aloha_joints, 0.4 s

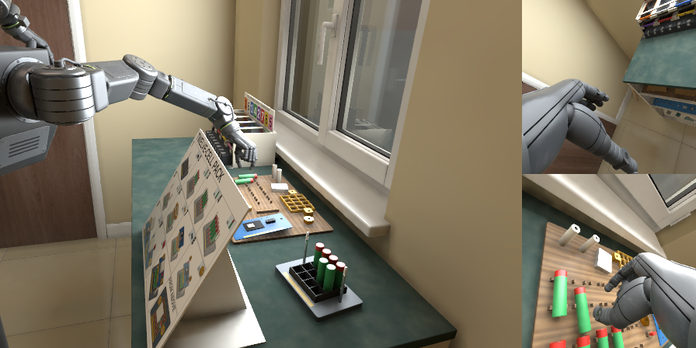R joints 92 -15 121 59 -154 -54 75, 585 -408 73, -13 -4 -99, -5 -100 5, 15, tips 13 20 104, 13 59 105, 6 37 62, -8 34 56, -18 33 50. L joints -11 129 31 126 98 -57 60, 446 229 348, 0 0 -100, -100 0 0, 81, tips 13 10 103, 18 -89 104, 3 -90 105, -11 -90 102, -24 -88 86. Torso joints 702. Base. Camera -478 -746 500, 90 24 -38, 28 -96 6
[-0.192, 2.250, 0.548, 2.205, 1.716, -0.998, 1.041, 1.00, 0.013, 0.010, 0.103, 0.018, -0.089, 0.104, 0.003, -0.090, 0.105, -0.011, -0.090, 0.102, -0.024, -0.088, 0.086, 1.608, -0.261, 2.112, 1.029, -2.687, -0.947, 1.313, 0.18, 0.013, 0.020, 0.104, 0.013, 0.059, 0.105, 0.006, 0.037, 0.062, -0.008, 0.034, 0.056, -0.018, 0.033, 0.050, 0.702, 0.000, 0.000, 0.000]

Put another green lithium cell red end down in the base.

[-0.192, 2.250, 0.548, 2.204, 1.719, -0.999, 1.039, 1.00, 0.013, 0.010, 0.103, 0.018, -0.089, 0.104, 0.003, -0.090, 0.105, -0.011, -0.090, 0.102, -0.024, -0.088, 0.086, 1.600, -0.145, 2.218, 0.825, -2.807, -1.205, 1.718, 0.18, 0.013, 0.020, 0.104, 0.012, 0.059, 0.105, 0.005, 0.037, 0.062, -0.008, 0.034, 0.056, -0.018, 0.033, 0.049, 0.702, 0.000, 0.000, 0.000]
